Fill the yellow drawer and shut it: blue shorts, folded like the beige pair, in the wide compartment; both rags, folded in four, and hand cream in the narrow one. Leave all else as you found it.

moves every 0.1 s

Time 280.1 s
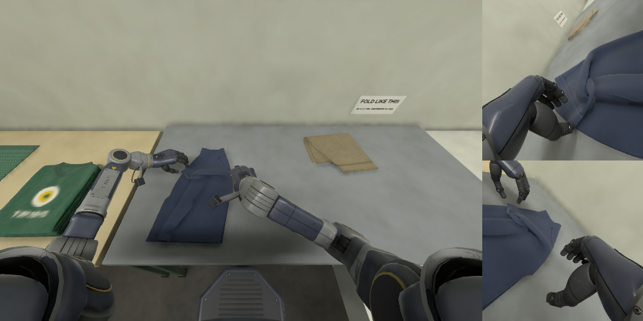C550 R502628326496599517475483595075t515502624i521591625m504592625r487592622l473591609e576622276 L435648363526594524417534456035t515478625i521428625m504428626r487428621l473426610e402609266 E500550

hold
hold
hold
L502499499498500502500
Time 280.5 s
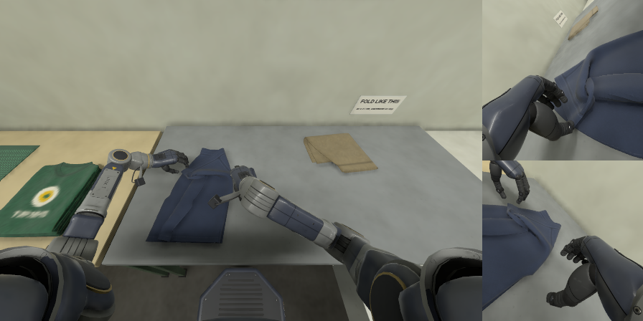C550 R502628326496599517475483595075t515502624i521591625m504592625r487592622l473591609e576622276 L435648363526594523417534456035t515478625i521428625m504428626r487428621l473426610e402609266 E500550

L502499500496500505500
L503499501494499508500
L504499501492498510500
L504500500491498511500
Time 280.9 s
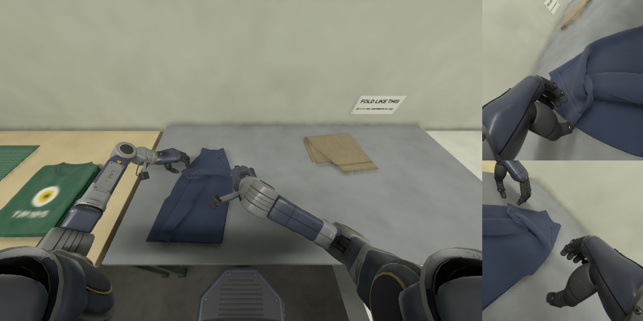C550 R502628326496599517475483595075t515502624i521591625m504592625r487592622l473591609e577622276 L436648363513598514414518452035t515478625i521428625m504428626r487428621l473426610e400605270 E500550

L504501500491499511500
L504502501491499511500
L503502501491498512500
L503503500491499512500
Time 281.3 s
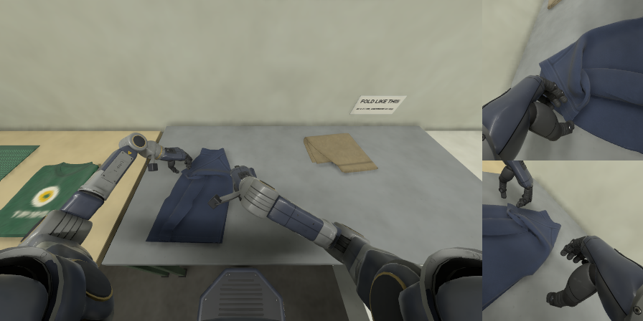C550 R502628326496599517475483595075t515502624i521591625m504592625r487592622l473591609e576622276 L436650364496600500414496449035t515478625i521428625m504428626r487428621l473426610e398598277 E500550

L503504500492499511500
L503505501493499509500
L503505500494499508500
L502507499496499505500
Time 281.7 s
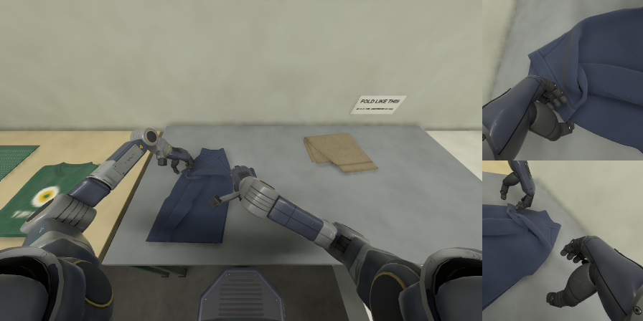C550 R502628326496599517475483595075t515502624i521591625m504592625r487592622l473591609e576622276 L437652364483598489416480449035t515478625i521428625m504428626r487428621l473426610e400593284 E500550

L501508499
L500508499
L500506499
hold
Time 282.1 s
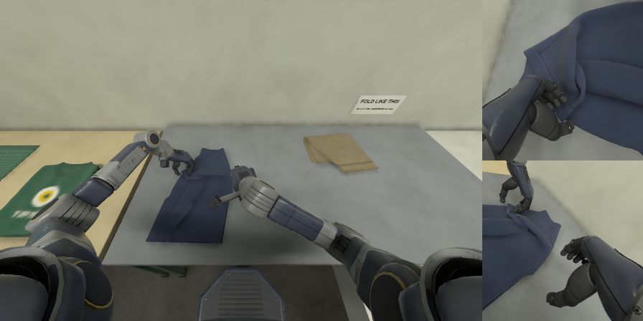C550 R502628326496599517475483595075t515502624i521591625m504592625r487592622l473591609e576622276 L436655364483598489417479449035t515478625i521428625m504428626r487428621l473426610e401594285 E500550

L501500499
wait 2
L501500499
L501501499
hold
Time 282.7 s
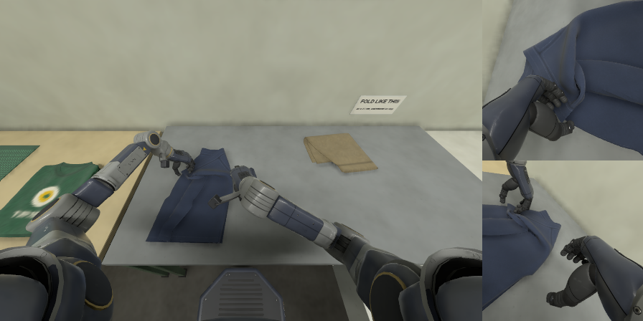C550 R502628326496599517475483595075t515502624i521591625m504592625r487592622l473591609e576622276 L437656364483598489417479449035t515478625i521428625m504428625r487428621l473426610e401594285 E500550

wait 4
L500500499
L500501499
Li499500500
Lm501500500
L501500499
hold
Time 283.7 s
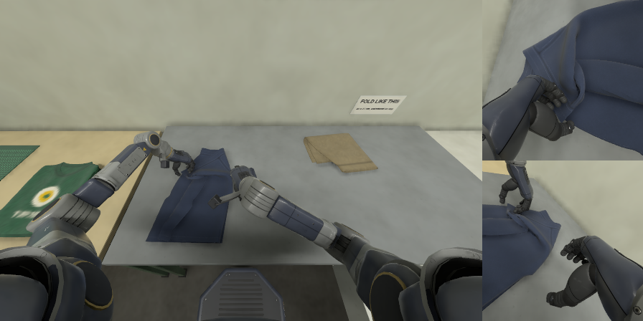C550 R502628326496599517475483595075t515502624i521591625m504592625r487592622l473591609e576622276 L436656364483598489417480449035t515478625i521429625m504428625r487428621l473426610e401595285 E500550

hold
L501501499i500499500m500499500
L501502499
Li501499500
Lm499499500
hold
L500501498i500498501m499498501
hold
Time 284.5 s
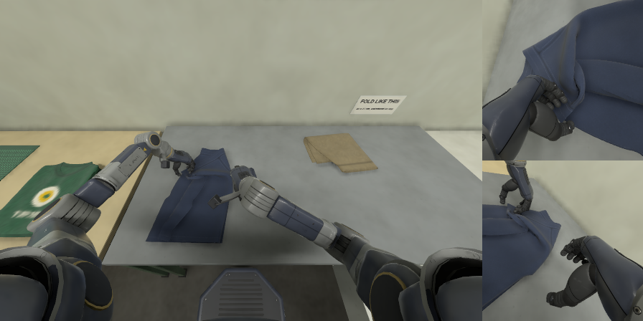C550 R502628326496599517475483595075t515502624i521591625m504592625r487592622l473591609e576622276 L437657364483598489417480449035t515478625i521429625m504429625r487428621l473426610e401595285 E500550

Lm500498501
hold
Li500498500
hold
L500502499
L500503499
Li501497501
Lm500498501
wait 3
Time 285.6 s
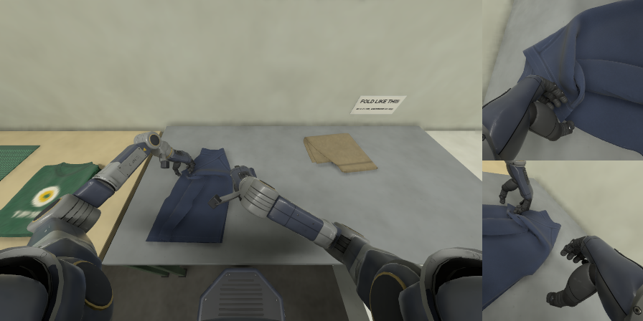C550 R501628326496599517475483595075t515502624i521591625m504592625r487592622l473591609e576622276 L436657364483598489417480449035t515478625i521429626m504428625r487428621l473426610e401595285 E500550

L501500498
L501498499
L502498503500502501500i500497500m500498501
L503499507500503500500m500498500
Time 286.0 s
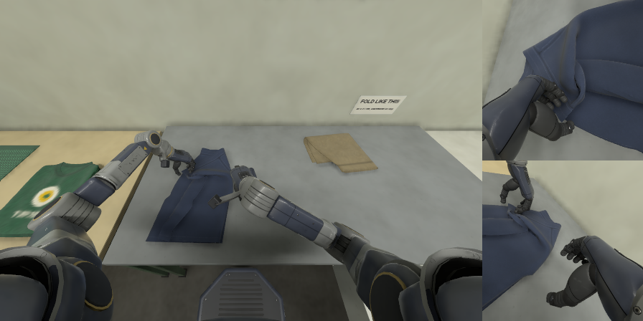C550 R502628326496599516475483595075t515502624i521591625m504592625r487592622l473591609e577622276 L437656364483598489416479450036t515478625i522427626m504428626r487428621l473426610e401594286 E500550

L504499509500504500500
L504499510500504500500
L504500510500504501500i500499500
L503500509500504501500i499500500
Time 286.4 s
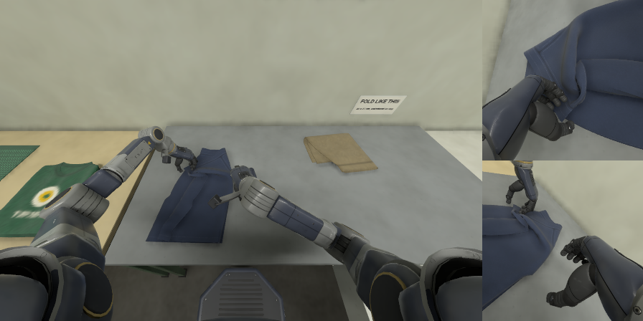C550 R502628326496599517475483595075t515502624i521591625m504592625r487592622l473591609e576622276 L438656369482598490413479455037t515478625i521427625m504427625r487428621l473426610e405592291 E500550

L503499509500504500500
L503499509501503500500i500501500m500500501
L504500509501503500500
L504500510500504500500
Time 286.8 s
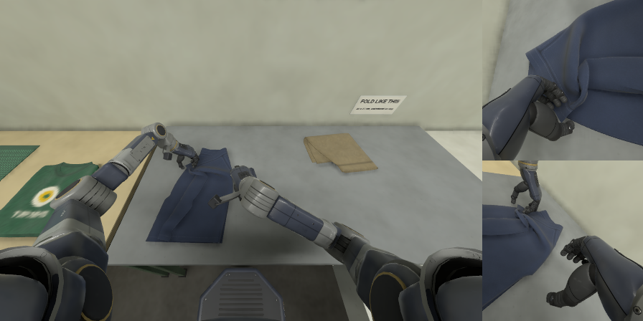C550 R502628326496599517475483595075t515502624i521591625m504592625r487592622l473591609e576622276 L439656374481598491411480460035t515478625i521428625m504428626r487428621l473426610e409591295 E500550

L504499510500504500500
L504499509500504500500m500499500
hold
hold
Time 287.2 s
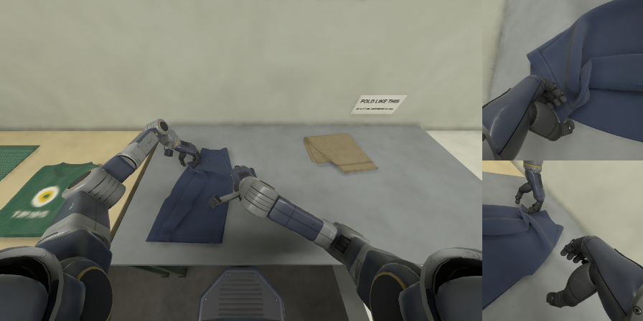C550 R501628326496599516475483595075t515502624i521591625m504592625r487592622l473591609e576622276 L440656377481598492409479464035t515478625i521428625m504428625r487428621l473426610e414589300 E500550

L500499499m500499500
hold
L501499500
L503499503502502501500
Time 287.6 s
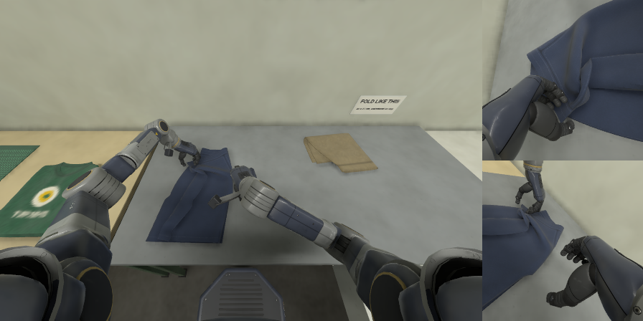C550 R502628326496599517475483595075t515502624i521591625m504592625r487592622l473591609e576622276 L440656377481598492409479464035t515478625i521428625m504428625r487428621l473426610e414588300 E500550

L505499507504505502500
L506499509504507502500
L506499509504507501500
L506499509504506501500
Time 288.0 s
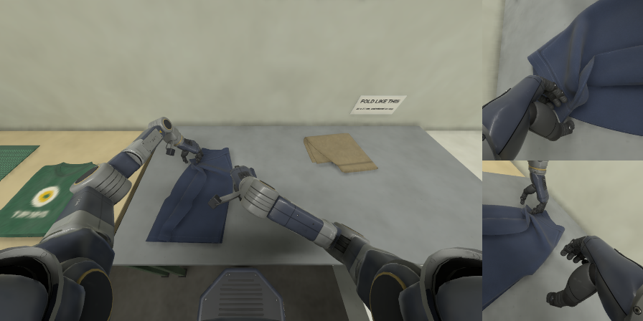C550 R502628326496599517475483595075t515502624i521591625m504592625r487592622l473591609e576622276 L442656381479598499406479471035t515478625i521428625m504428625r487428621l473426610e417587303 E500550

L505499509504506501500
L506499509504506501500
L505499509504506501500i499499500
L505499509504506501500
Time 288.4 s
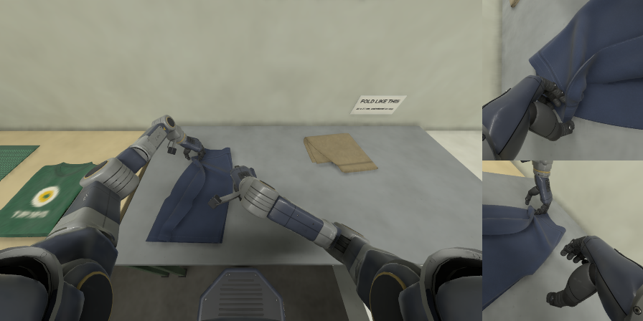C550 R501628326496599517475483595075t515502624i521591625m504592625r487592622l473591609e576622276 L444656387478597507404480480036t515478625i521428625m504428625r487428621l473426610e422586306 E500550

L506499509504506501500
L506499508504506501500
L507499507504506501500
L507499507505506500500i501499500
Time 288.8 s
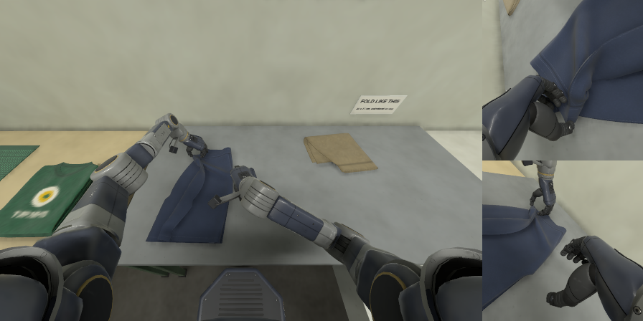C550 R501628326496599517475483595075t515502624i521591625m504592625r487592622l473591609e576622276 L447656391478596514403479487036t515478625i520428625m504428625r487428621l473426610e427584309 E500550

L507499507505505500500
L507499507504505500500
L507499507504506500500
L507499506505505500500i500499501
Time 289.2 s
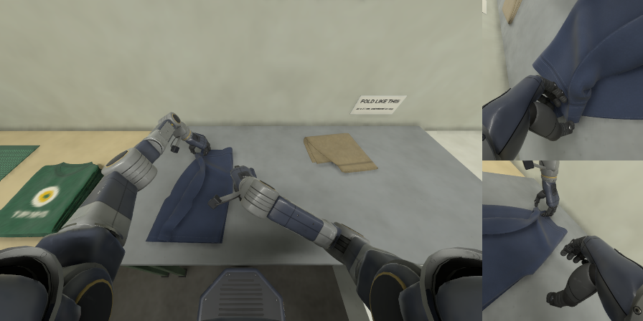C550 R502628326496599517475483595075t515502624i521591625m504592625r487592622l473591609e576622276 L450656395480595522402480494036t515478625i521428625m504428625r487428621l473426610e434583311 E500550

L507499505505504500500m500501500
L504499502503503500500
L502499499i500499500
hold
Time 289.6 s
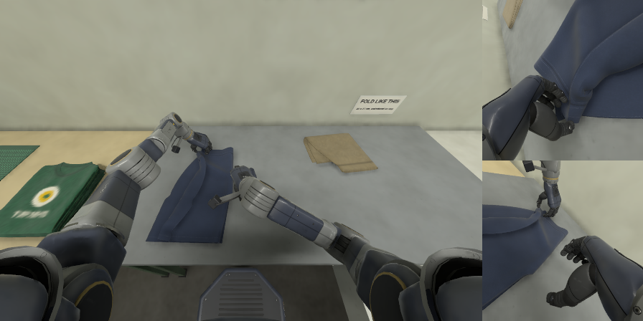C550 R501628326496599517475483595075t515502624i521591625m504592625r487592622l473591609e576622276 L451656397481594527402481497035t515478625i521429626m504428625r487428621l473426610e436582312 E500550

hold
hold
hold
L505499500502500500500
L508498501503501500500t500501500i499497500m500498500r500498500l500498500
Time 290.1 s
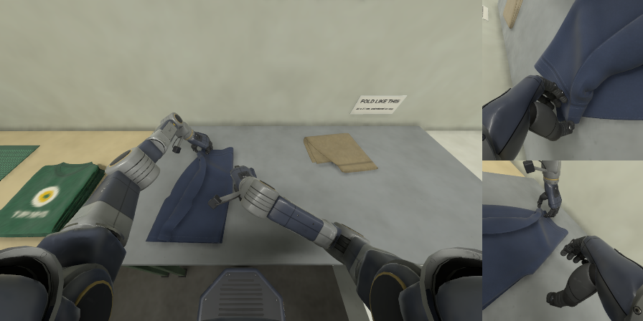C550 R501628326496599517475483595075t515502624i521591625m504592625r487592622l473591609e576622276 L452656398481594528402481497035t515478625i521429626m504429625r487428621l473426610e435583312 E500550

L507492500
L504485497t500503500i499495500m500496500r500496500l500496500
L503482494t500503500i500497500
R500499498 L503483492499501500500t500504500i501498500m500497500r500497500l500497500
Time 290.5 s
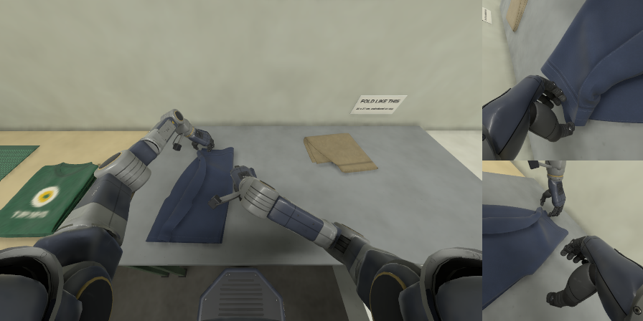C550 R501628326496599517475483595075t515502624i521591625m504592625r487592622l473591609e576622276 L455650397481594530402481497042t515481625i520424626m504424625r487424622l473422610e430583310 E500550

L503485489497502501500t500504500i501498500m500497500r500497500l500497500
L505487487496503501500i500498500m500497500r500497500l500497500
L506489483496503501500t500504500i500496500m500496500r500496500l500496500
L505490480496502501500
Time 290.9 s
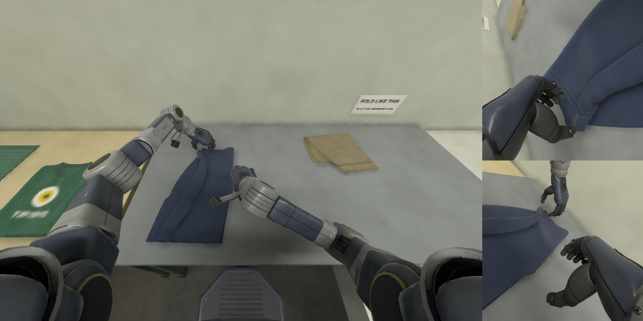C550 R501628326496599516475483595075t515502624i521591625m504592625r487592622l473591609e576622276 L456645391481595525402479503050t514486625i521420626m504420626r487420622l473418610e425582308 E500550

L504492477496502501500t500505500i500495500m500495500r500496500l500495500
L505493477496503501500i500497500m500497500l500497500
L505495477496503501500t501505500i500495500m500495500r500495500l500496500
L504496477496502501500i500497500
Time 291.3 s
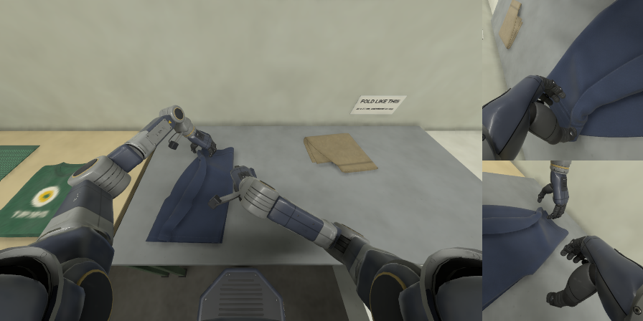C550 R501628326496599517475483595075t515502624i521591625m504592625r487592622l473591609e576622276 L458643383480596521403478507059t515490625i521416626m504416626r487416622l473413610e418583305 E500550

L503498478497502501500t500505500i500495500m500495500r500495500l500498500
L503499479497502501500t500504500l500497499
L503501478496502501500t500505500i500495500m500495500r500495500l500495498
L502504476496502501500t500504500i500496500m500496500
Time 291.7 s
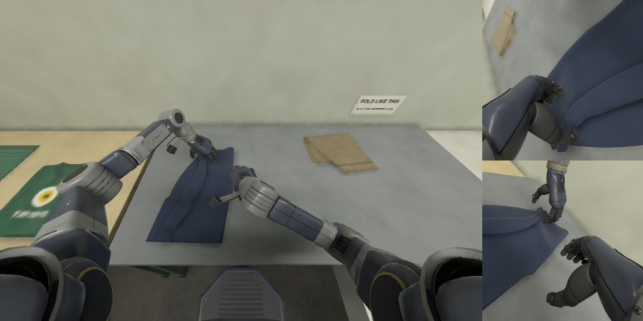C550 R501628326496599516475483595075t515502624i521591625m504592625r487592622l473591609e576622276 L459643372479596517403477512071t515496625i521410626m504410626r487410622l473409609e413585302 E500550

L502506475496502501500t500505500i500496500m500495500r500495500l499495498
L502506477497502501500t500505500i500496500m500496500r500496500l499495498
L502507482497502501500t500505500i500496500m500496500r500495500l499494498
L501509486497502501500i500496500m500497500l499495498
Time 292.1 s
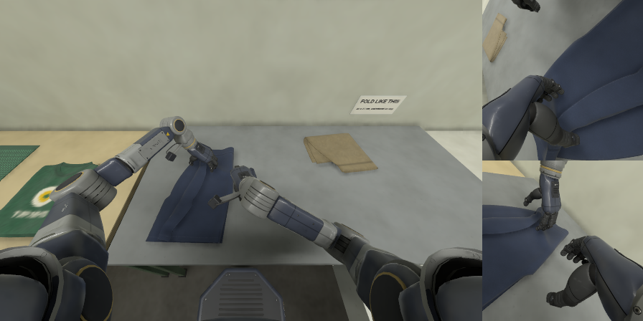C550 R501628326496599517475483595075t515502624i521591625m504592625r487592622l473591609e576622276 L460646363478597513404476516082t515502625i521405626m504405626r487404622l472405607e410587298 E500550

L499512492497502501500t500502500
L497515497498501500500
L494514501
L491511502
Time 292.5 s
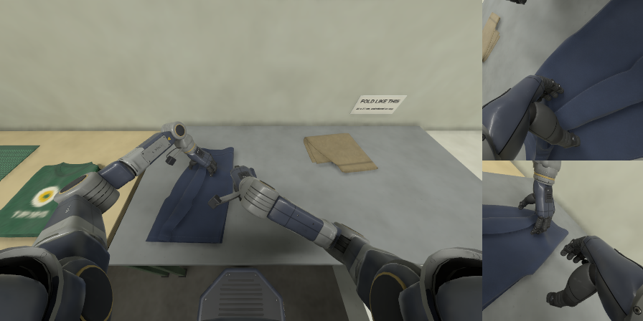C550 R501628326496599516475483595075t515502624i521591625m504592625r487592622l473591609e576622276 L457652363478597511404476517085t515503625i521403626m504404626r487403622l472402606e410589297 E500550

L488506502
L487502502
L485499503
L483498503
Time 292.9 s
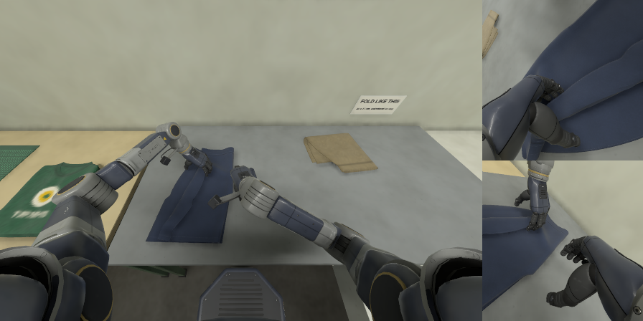C550 R501628326496599517475483595075t515502624i521591625m504592625r487592622l473591609e576622276 L451654364478597511404476517085t515503625i521403626m504404626r487403622l472402606e410589297 E500550

L481499503
L480499504
L481499504
L482499503
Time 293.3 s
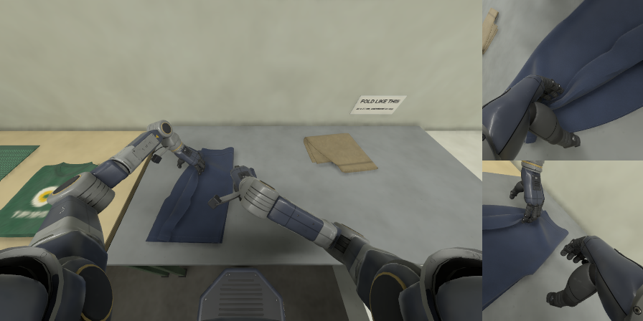C550 R501628326496599517475483595075t515502624i521591625m504592625r487592622l473591609e576622276 L443654366478597511404476517085t515503625i521403626m504404626r487403622l472402606e408588296 E500550

L485499503
L488499502
hold
hold
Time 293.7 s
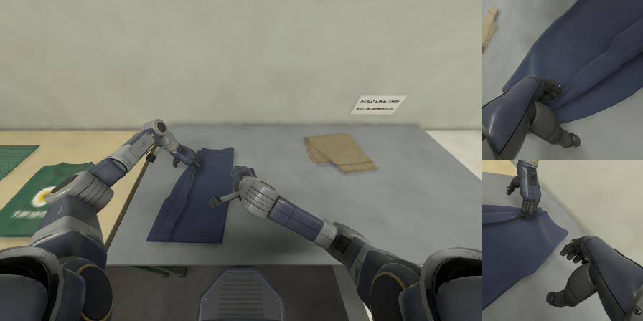C550 R501628326496599517475483595075t515502624i521591625m504592625r487592622l473591609e576622276 L438653367478597511404476517085t515503625i521403626m504403626r487403622l472402606e408587296 E500550

hold
hold
L497499500
L494499501
L490499502
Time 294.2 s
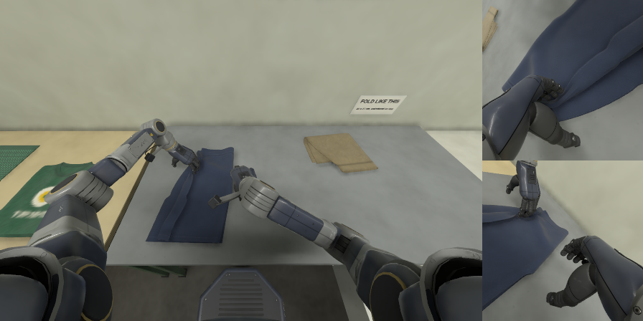C550 R501628326496599517475483595075t515502624i521591625m504592625r487592622l473591609e576622276 L437653368478597511404476517086t515503625i521402626m504403625r487403622l472402606e408587297 E500550

L487500502i500501500
L486500502
L487500502
L487499502
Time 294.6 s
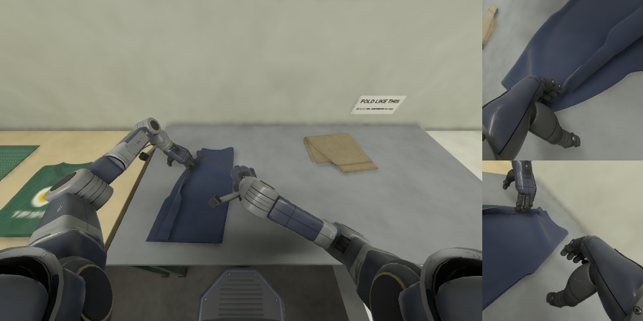C550 R502628326496599517475483595075t515502624i521591625m504592625r487592622l473591609e576622276 L430654369478597511404476517085t515503625i521403626m504403625r487403622l472402606e408586297 E500550

L486499503
L487499503501500501500
L487499502
L488499502
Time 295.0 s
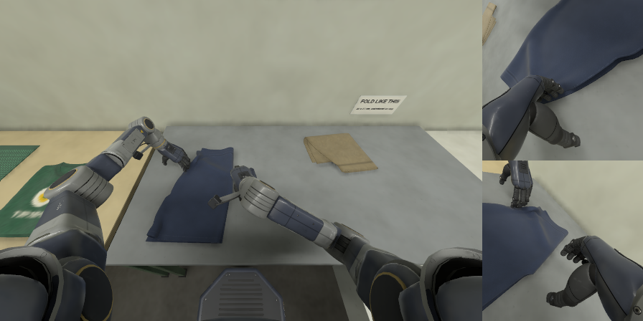C550 R502628326496599517475483595075t515502624i521591625m504592625r487592622l473591609e576622276 L424654371477597511405476517085t515503625i521403626m504403626r487403622l472402606e409585298 E500550

L490499501
L492499501
L494499500
hold
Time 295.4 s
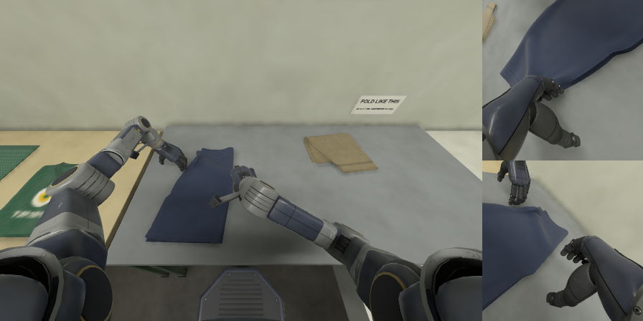C550 R502628326496599517475483595075t515502624i521591625m504592625r487592622l473591609e576622276 L421654372477597511405476517085t515503625i521403626m504403626r487403622l472402606e410584300 E500550

hold
hold
R498503502499501500500r500501500 L500495498500499500500t500498500i500501500
R494507506498503500500t500499500i500501500m500501500l499504499 L499491497500499499500t500493501i500503501m500502500r500501500l500501500
R490510510497504499500r500501500 L499487497500498498500t500499500i500501500m500501500
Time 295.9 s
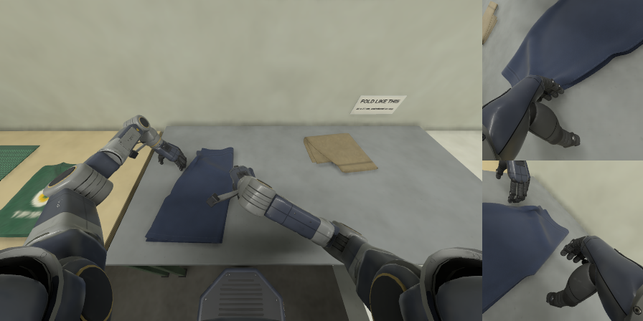C550 R500629327496599515476485596075t515502624i521592625m504592625r487592622l473592608e575622277 L420652371478597511404476516082t515501625i521405626m504404626r487403622l472403606e408583299 E500550

R488513513496505499500t500498500i500502500m500502500r500502500 L499484496500497498500t500495501i500503500m500502500
R487515514496506499500 L498483495499497498500t500501500i500498500m500500499
R487515514496506500500l500501500 L498483495499497497500t500496500i500501500m500502500r500501500l500500501
R488513512496505500500 L500484495500497497500t500502500i500500499m500501500
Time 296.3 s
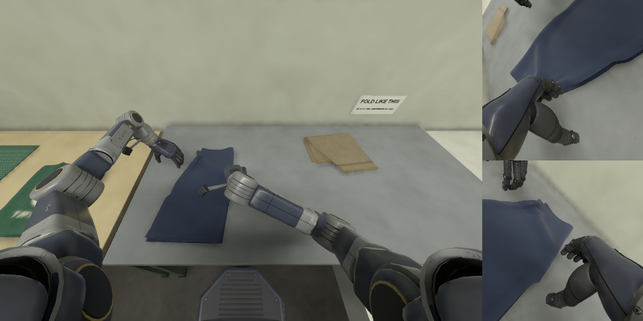C550 R495636334499600509484491598079t515500624i521593625m504594625r487594622l472595607e569619283 L420645370481598509403480512078t515498625i521405626m504405625r487404622l472403606e405581297 E500550

R490511511496504500500t500499500 L499485495500497498500t500497500i500503500m500502500
R492509509497504500500 L500488496500498499500t500502499i500498500m500501500
R494506506 L500492498500498499500t500496500i500500501m500501500
R498503502500501500500l500502499 L501496498t500503499i500499499m500499500
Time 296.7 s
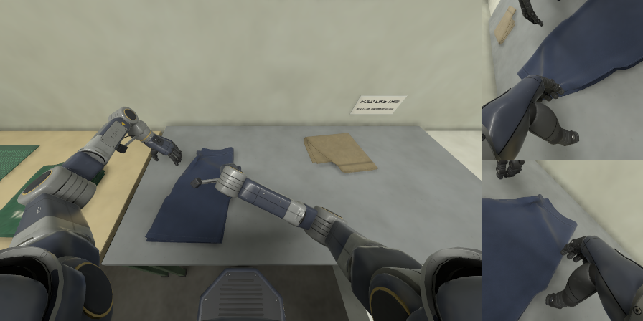C550 R491640338499600504490496599080t515499624i521593625m504594625r487594622l472594607e565618287 L419641369483598509402482509077t515498625i521405626m504407625r487404622l472404606e402580295 E500550

Li500500499
hold
R501499499500500500500 L501499499t500502500
hold
